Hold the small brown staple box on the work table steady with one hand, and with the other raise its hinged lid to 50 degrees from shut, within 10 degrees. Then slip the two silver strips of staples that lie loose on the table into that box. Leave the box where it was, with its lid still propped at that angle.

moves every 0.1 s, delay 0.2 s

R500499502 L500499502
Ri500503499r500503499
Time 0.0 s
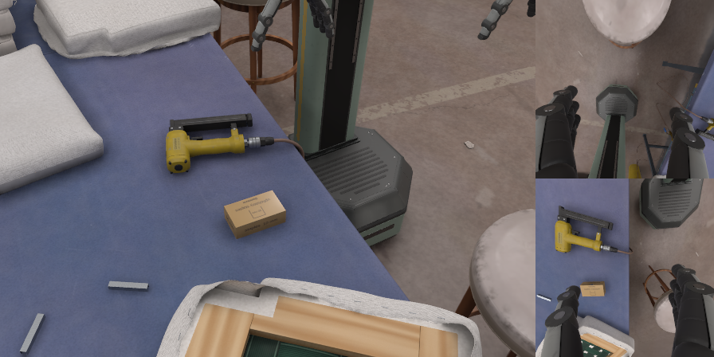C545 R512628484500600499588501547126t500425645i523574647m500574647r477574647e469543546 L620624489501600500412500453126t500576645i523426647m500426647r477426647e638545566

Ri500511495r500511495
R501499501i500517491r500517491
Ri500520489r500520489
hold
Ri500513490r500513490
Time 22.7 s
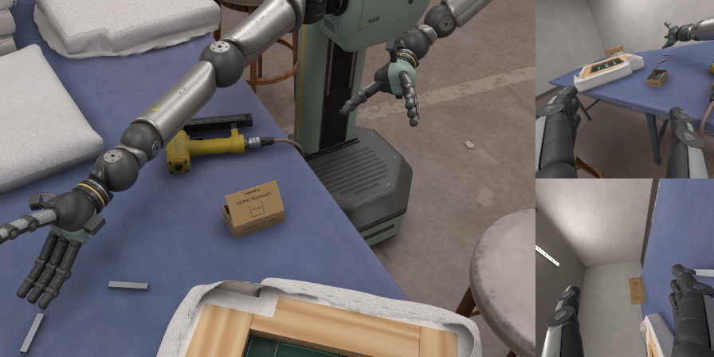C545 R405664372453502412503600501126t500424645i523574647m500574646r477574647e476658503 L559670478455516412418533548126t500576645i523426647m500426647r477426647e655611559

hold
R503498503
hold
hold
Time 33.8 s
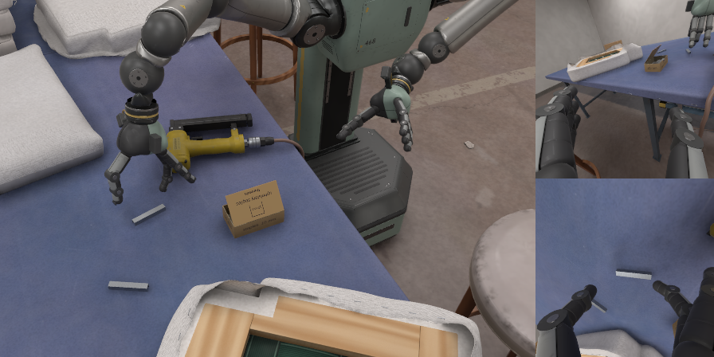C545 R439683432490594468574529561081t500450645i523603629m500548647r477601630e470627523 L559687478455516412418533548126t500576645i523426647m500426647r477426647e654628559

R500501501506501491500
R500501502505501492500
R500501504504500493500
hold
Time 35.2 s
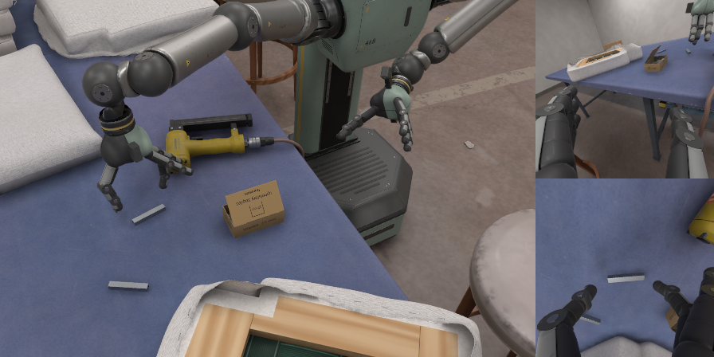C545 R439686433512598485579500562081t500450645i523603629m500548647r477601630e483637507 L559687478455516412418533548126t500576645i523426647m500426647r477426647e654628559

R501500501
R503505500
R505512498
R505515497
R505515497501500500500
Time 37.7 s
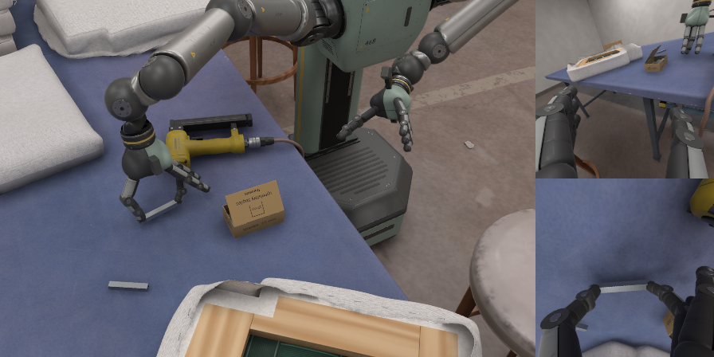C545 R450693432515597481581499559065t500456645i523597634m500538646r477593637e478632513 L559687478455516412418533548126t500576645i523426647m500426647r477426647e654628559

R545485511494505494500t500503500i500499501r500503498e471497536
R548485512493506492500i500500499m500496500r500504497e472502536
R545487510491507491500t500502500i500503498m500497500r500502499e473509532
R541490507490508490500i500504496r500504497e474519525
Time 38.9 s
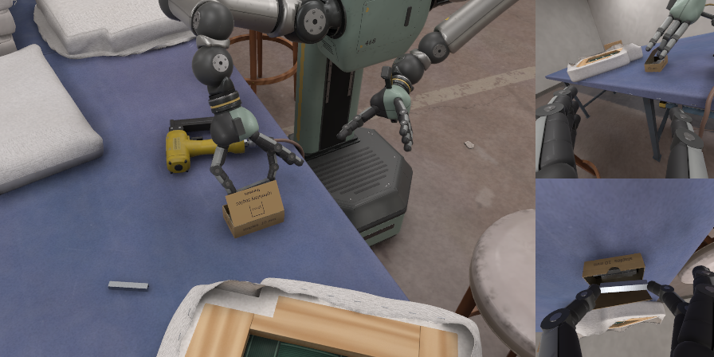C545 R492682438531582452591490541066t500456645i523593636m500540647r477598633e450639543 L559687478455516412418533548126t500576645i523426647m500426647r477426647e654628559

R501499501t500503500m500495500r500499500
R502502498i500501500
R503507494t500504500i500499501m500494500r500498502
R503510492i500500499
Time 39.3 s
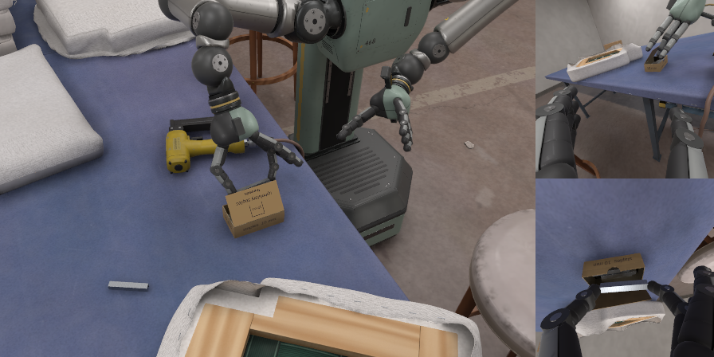C545 R492682438531582452591490541067t500456645i523596635m500540647r477596634e450639543 L559687478455516412418533548126t500576645i523426647m500426647r477426647e654628559

R503510491i500501499m500495500
R503508493500500500500t500503500m500496500
R503506495i500499500r500501500
R502503497i500499501m500496499r500501499
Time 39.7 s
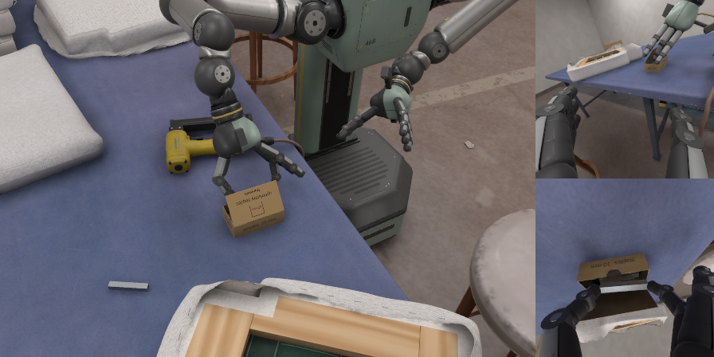C545 R493686434531582452591490541066t500456645i523595635m500540647r477594636e451640540 L559687478455516412418533548126t500576645i523426647m500426647r477426647e654628559

Rt500504500i500498501m500494499
Ri500499501
Ri500497502r500498501
Rt500503500m500495500
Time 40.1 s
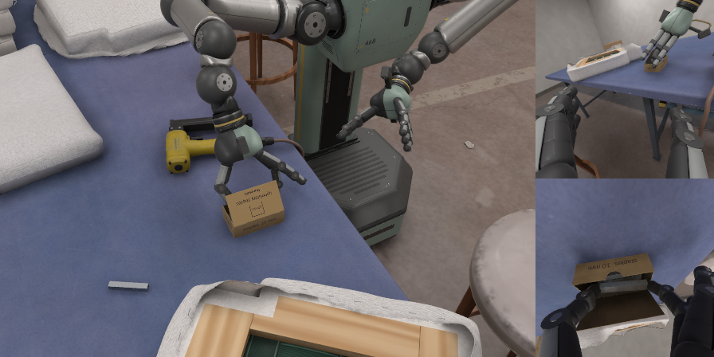C545 R494689432531583453591490541067t500456645i523595635m500540647r477595636e452640538 L559687478455516412418533548126t500576645i523426647m500426647r477426647e654628559

Ri500499500m500496500r500499500
Ri500501499m500497500r500502499
R500498501i500503498
Rt500504500i500502499m500495500
Ri500500501m500493499r500499501
Ri500497502r500497502
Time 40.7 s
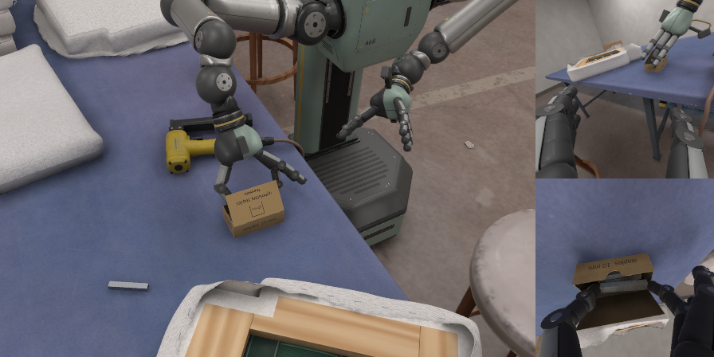C545 R494688432531582453591490541067t500456645i523595635m500540647r477595635e452640538 L559687478455516412418533548126t500576645i523426647m500426647r477426647e654628559

hold
Rt500502500i500499500m500497500r500499501
Rt500501500i500503498m500500501r500502499
Rt500499500m500501500
Rm500501500r500501499
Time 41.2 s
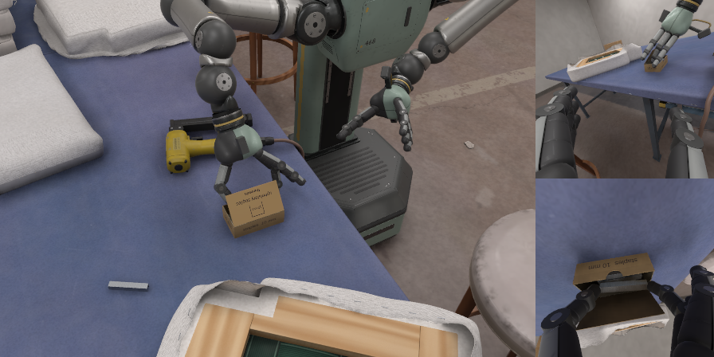C545 R494688432531582453591490541066t500456645i523592637m500540647r477593637e452640538 L559687478455516412418533548126t500576645i523426647m500426647r477426647e654628559

Rt500498500m500501500
Rm500501500
Rt500495500m500504500
Ri500503497m500506500r500504497
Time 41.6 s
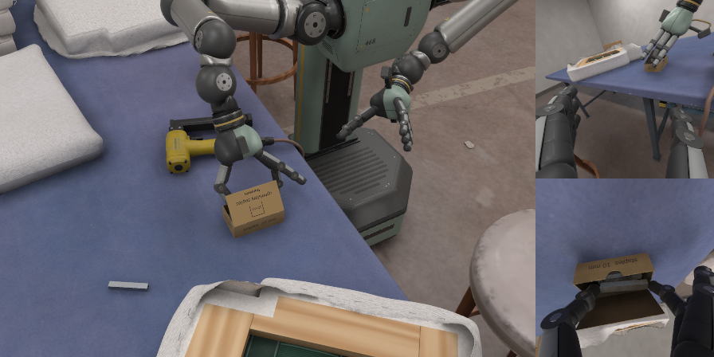C545 R494688432531582453591490541069t500455645i523596635m500542647r477595636e452640538 L559687478455516412418533548126t500576645i523426647m500426647r477426647e654628559

Rt500497500i500505496r500506495
Ri500506495r500506495
hold
Ri500502498r500503498
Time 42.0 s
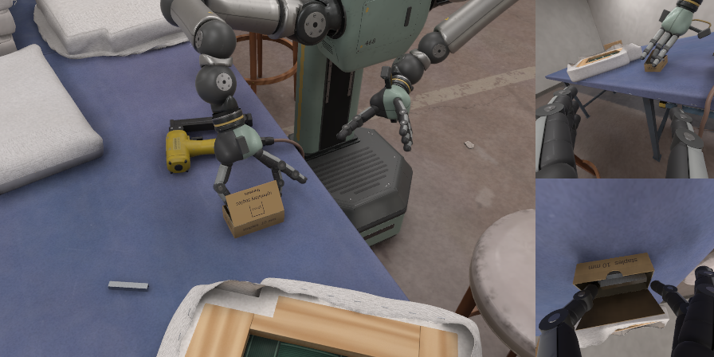C545 R494688432531582453591490541078t500451645i523598633m500546647r477598634e452640538 L559687478455516412418533548126t500576645i523426647m500426647r477426647e654628559

R498496504
R494490510i500501499r500501499
R488483516498499503500
R481475520494496509500r500502498
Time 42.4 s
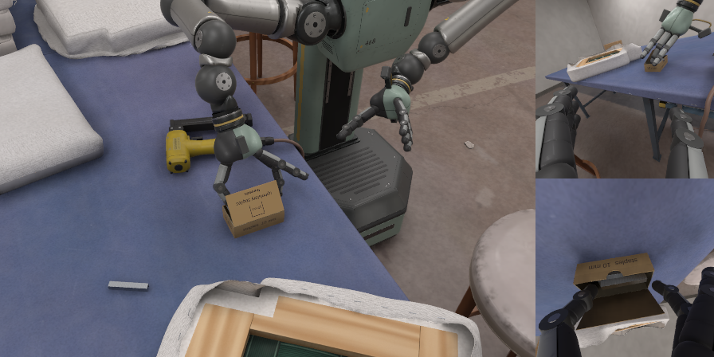C545 R494688433531582453591490541079t500451645i523602630m500547647r477603629e452640538 L559687478455516412418533548126t500576645i523426647m500426647r477426647e654628559

R474470518491494514500
R467467510489492517500
R464468498488491519500
R465472485488492519500
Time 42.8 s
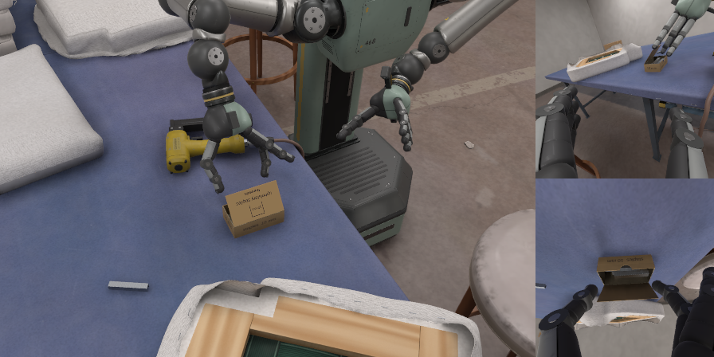C545 R485678440524582447589503546079t500451645i523602629m500547647r477601631e449637547 L559687478455516412418533548126t500576645i523426647m500426647r477426647e654628559

R467476475488492519500
R470480467487492519500
R473483462487492518500
R475487459488492517500
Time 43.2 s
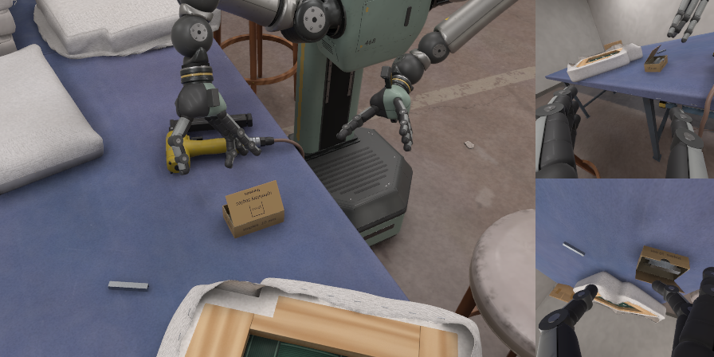C545 R470666434509576436576536553079t500451645i523602629m500547647r477601631e452629552 L559687478455516412418533548126t500576645i523426647m500426647r477426647e654628559

R476489457488493518500
R478491456488493518500
R478493455487492518500
R478496455486492518500
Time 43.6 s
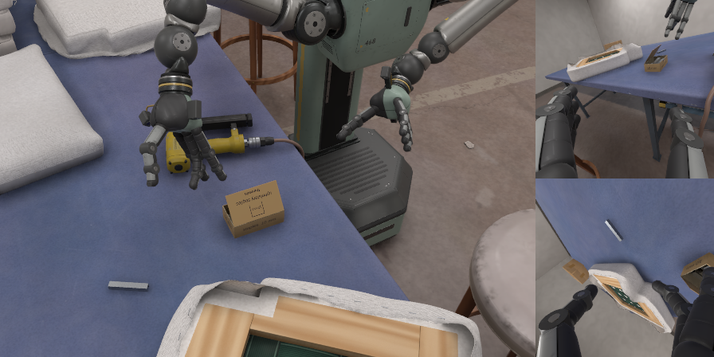C545 R458660415498565424556564553079t500451645i523602629m500547647r477601631e456627545 L559687478455516412418533548126t500576645i523426647m500426647r477426647e654628559

R478498459487492518500
R478500464487492518500
R479504470488492516500
R480508479490494513500
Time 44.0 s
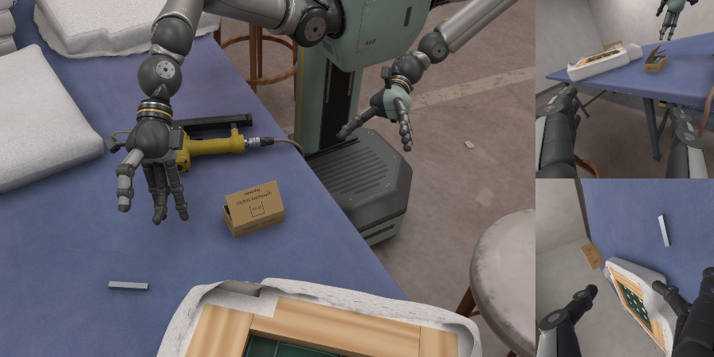C545 R448658395493549413529585545079t500451645i523602629m500547647r477601631e460630534 L559687478455516412418533548126t500576645i523426647m500426647r477426647e654628559

R483509486492496510500
R488507491494497507500
R493505495496498504500
R497502499
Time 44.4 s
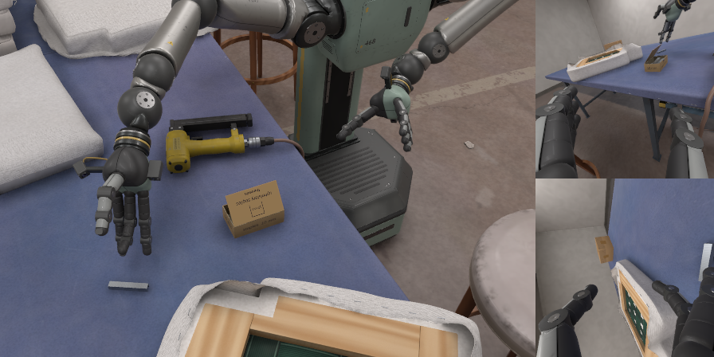C545 R439661384492534406506594534079t500451645i523602629m500547647r477601631e460637528 L559687478455516412418533548126t500576645i523426647m500426647r477426647e654628559

hold
hold
hold
hold
R501502493
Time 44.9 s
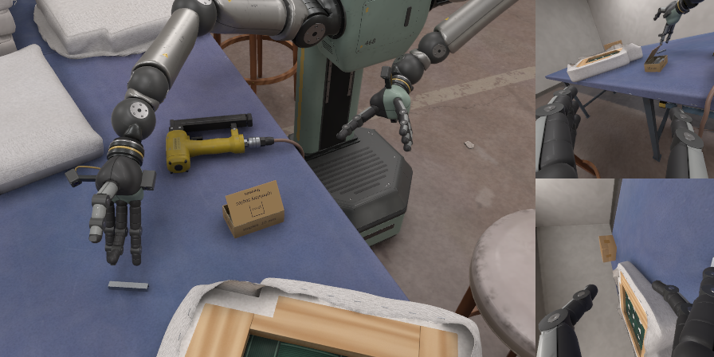C545 R437662382493531405502595531079t500451645i523602629m500547647r477601631e460639526 L559687478455516412418533548126t500576645i523426647m500426647r477426647e654628559

R501506485
R501510483
R501511486
R500512491
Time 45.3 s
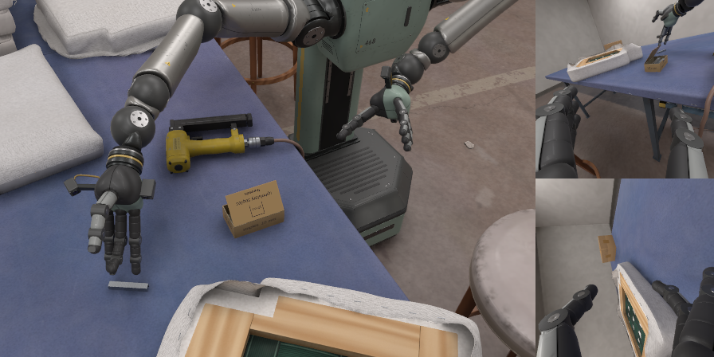C545 R438664379493531405502595531079t500451645i523602629m500547647r477601631e463641522 L559687478455516412418533548126t500576645i523426647m500426647r477426647e654628559

R501512495
R501511498
R500510501
R501505508
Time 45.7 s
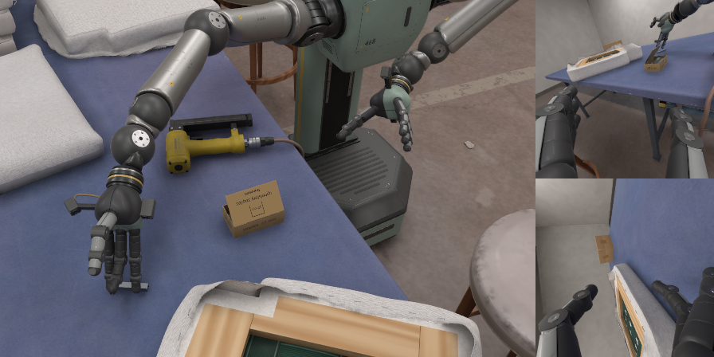C545 R438671373493531405502595531079t500451645i523602629m500547647r477601631e467645515 L559687478455516412418533548126t500576645i523426647m500426647r477426647e654628559

R502501515
R503497521500500499500
R504498525
R504499527e481496526
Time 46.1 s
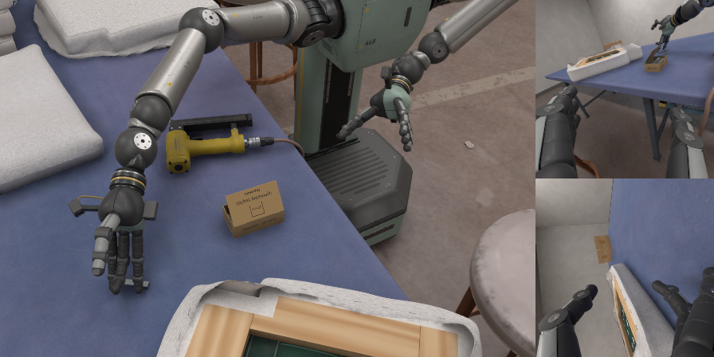C545 R438673376493531405502595531079t500451645i523602629m500547647r477601631e464645518 L559687478455516412418533548126t500576645i523426647m500426647r477426647e654628559

R505499528500499500500e484493526
R505498531
R504497533
R503497533
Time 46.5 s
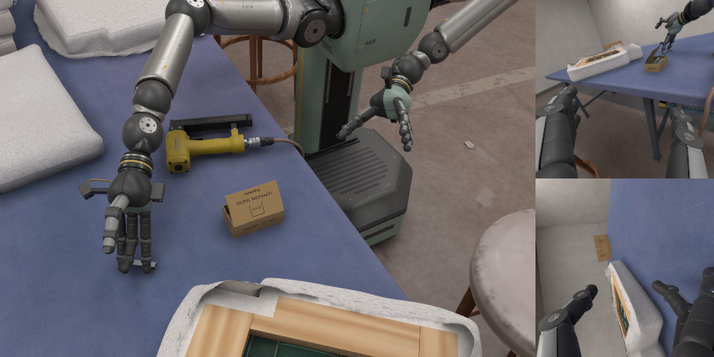C545 R439673388494531405502595531079t500451645i523602629m500547647r477601631e456643530 L559687478455516412418533548126t500576645i523426647m500426647r477426647e654628559

R502499532
R502499529
R502498526
R502495519
